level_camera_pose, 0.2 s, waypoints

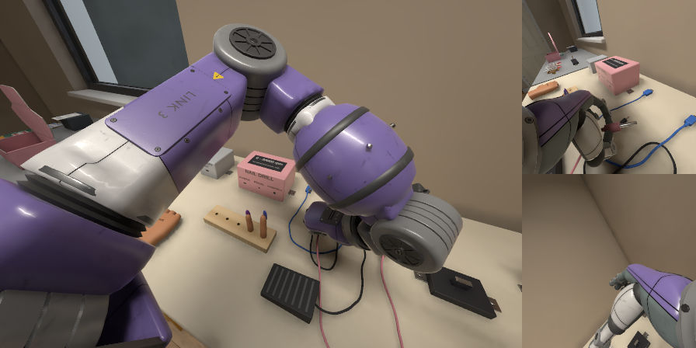R 334 -5 33, -17 43 89, 98 0 19, 96, tips 15 -12 123, 21 106 124, 4 106 125, -13 107 122. L 153 349 262, 23 93 29, 78 0 -62, 2, tips 17 -35 106, 24 -57 109, 6 -46 62, -10 -44 55. Base. Head 43 36. Camera 405, 0 58 81, 100 0 0
R584499258483543589598500519096t500500500i500500500m500500500r500500500 L538587315523593529578500438002t500500500i500500500m500500500r500500500 B500500500 E500500

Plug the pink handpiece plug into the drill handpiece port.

L523589329515596524586499449001t502490496i497511493r500500501
